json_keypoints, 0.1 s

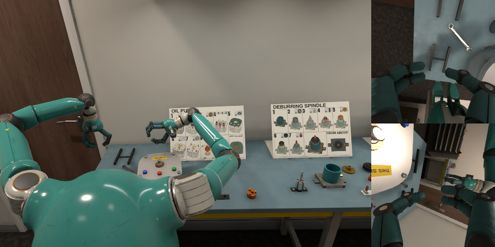R 532 -21 239, -18 90 -39, -27 34 90, 28, tips 0 -23 130, 12 22 131, -12 22 131. L 511 228 213, 0 0 -100, 10 -99 0, 35, tips 0 30 130, 12 -22 131, -12 -22 131. Base. Camera -464 -270 828, 89 6 -46, 4 -100 -6
{"right": {"points": [554.3, -128.9, 285.8, 538.9, -28.6, 217.3, 526.0, -12.5, 260.7], "thumb": [0.0, -23.3, 129.8], "index": [11.5, 21.7, 130.6], "middle": [-11.5, 21.9, 130.7]}, "left": {"points": [511.2, 227.3, 332.8, 513.9, 200.1, 212.7, 508.2, 254.9, 212.8], "thumb": [0.0, 30.2, 130.3], "index": [11.5, -22.4, 130.7], "middle": [-11.5, -21.5, 130.6]}, "base": [0.0, 0.0, 0.000]}

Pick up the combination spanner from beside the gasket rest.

{"right": {"points": [541.6, -156.9, 269.8, 532.1, -44.2, 223.2, 525.9, -35.6, 269.6], "thumb": [0.0, -23.1, 129.9], "index": [11.5, 21.8, 130.5], "middle": [-11.5, 22.0, 130.6]}, "left": {"points": [531.3, 197.6, 326.8, 536.5, 174.3, 206.8, 525.9, 220.2, 206.7], "thumb": [0.0, 24.8, 129.5], "index": [11.5, -18.6, 130.8], "middle": [-11.5, -18.9, 130.6]}, "base": [-0.1, 0.0, 0.000]}
